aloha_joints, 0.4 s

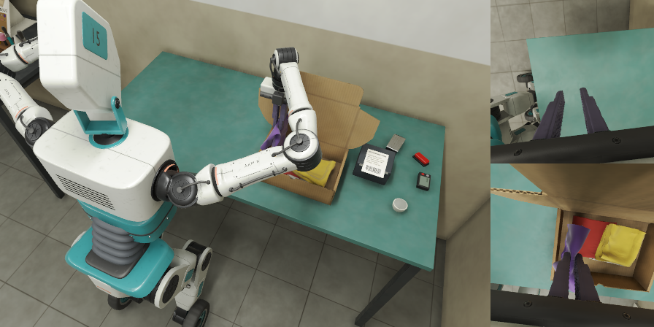R joints 127 56 -111 90 -70 101 -147, 461 -345 194, 0 0 -100, 0 -100 0, 9. L joints 123 69 -99 114 110 -105 -39, 371 327 178, 0 0 -100, 100 8 0, 30. Torso joints 257. Base. Camera -360 -579 1018, 58 25 -77, 40 -91 1
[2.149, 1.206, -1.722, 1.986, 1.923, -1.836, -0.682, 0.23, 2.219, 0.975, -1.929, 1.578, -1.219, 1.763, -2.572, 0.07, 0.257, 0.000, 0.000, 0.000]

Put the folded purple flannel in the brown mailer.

[2.149, 1.205, -1.722, 1.986, 1.923, -1.836, -0.682, 0.23, 2.147, 1.020, -1.944, 1.647, -1.273, 1.680, -2.557, 0.04, 0.257, 0.000, 0.000, 0.000]
